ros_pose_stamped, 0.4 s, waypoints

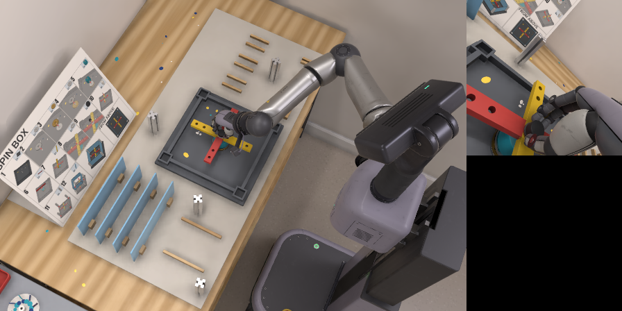R 502 -121 100, 7 2 -100, 96 -27 7, 14, tips 12 24 104, 20 50 105, 5 50 105, -8 37 46. Base. Camera 227 587 1608, 13 -40 -91, -90 -43 6
pose: {position: {x: 0.5018, y: -0.1208, z: 0.0997}, orientation: {x: 0.797, y: 0.602, z: 0.036, w: 0.014}}
gripper: {position: 0.0139}
thumb: {thumb_x: 0.0122, thumb_y: 0.0236, thumb_z: 0.1043}
index: {index_x: 0.0202, index_y: 0.0498, index_z: 0.1048}
middle: {middle_x: 0.0048, middle_y: 0.0504, middle_z: 0.1049}
ring: {ring_x: -0.0084, ring_y: 0.0366, ring_z: 0.0464}
base: {forward: 0.0000, left: 0.0000, turn_left: 0.000}

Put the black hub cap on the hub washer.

pose: {position: {x: 0.5008, y: -0.1208, z: 0.1048}, orientation: {x: 0.798, y: 0.603, z: 0.022, w: 0.009}}
gripper: {position: 0.0221}
thumb: {thumb_x: 0.0121, thumb_y: 0.0188, thumb_z: 0.1044}
index: {index_x: 0.0205, index_y: 0.0547, index_z: 0.1049}
middle: {middle_x: 0.0048, middle_y: 0.0551, middle_z: 0.1052}
base: {forward: 0.0001, left: -0.0002, turn_left: 0.000}
